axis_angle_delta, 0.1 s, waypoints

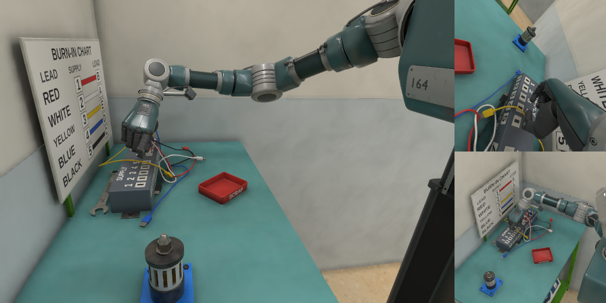R 617 -282 913, 18 -1 -98, 16 99 2, 9, tips 17 30 107, 18 64 108, 6 43 75, -10 40 66, -21 39 59. Base. Camera 516 367 1194, -17 -91 -39, -98 17 4

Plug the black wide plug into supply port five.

position: 0.0 -0.1 -0.2; rotation: -0.80 0.58 0.15 0.1; gripper: 0.8; thumb: 0.0 0.0 -0.1; index: 0.0 0.0 -0.1; middle: 0.0 0.0 -0.1; ring: 0.0 0.0 0.0; little: 0.0 0.0 -0.1
base: 0.0 0.0 0.1
